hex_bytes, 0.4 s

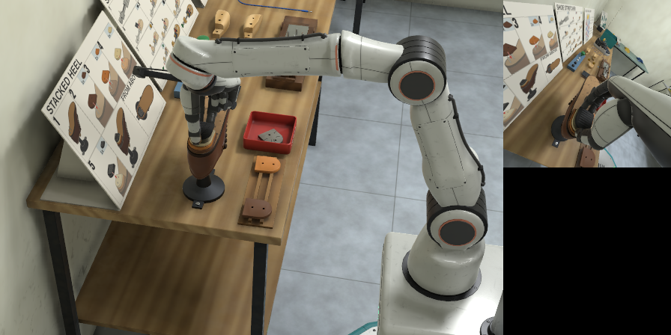R -83 1130 1451, -1 100 -1, 21 1 98, 48, tips 22 30 177, 34 99 178, 8 100 178, -14 61 79, -31 60 72. Camera 1329, 2 65 76, 100 -2 0

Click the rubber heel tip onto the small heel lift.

8007FC8A47FF7FE810C27800800800800800800800800800800800800800800800
